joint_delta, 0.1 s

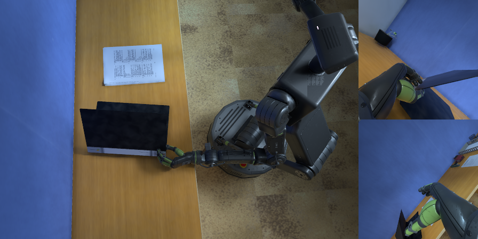R joints 54 41 -10 125 -100 64 -84, 425 -97 1211, 0 100 -9, 100 0 -1, 96, tips 15 -12 123, 21 106 124, 4 106 125, -13 107 122, -28 104 102. L joints -29 -1 47 116 12 0 83, 297 548 830, 99 11 -10, 8 -96 -26, 13, tips 15 -33 124, 21 -61 125, 4 -62 125, -12 -61 122, -27 -64 109. Torso joints 332. Camera 114 762 2112, 16 -27 -95, -77 -64 6

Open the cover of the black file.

L515489522530542451539498t501498499i500500500m500500500r501502500l500500500
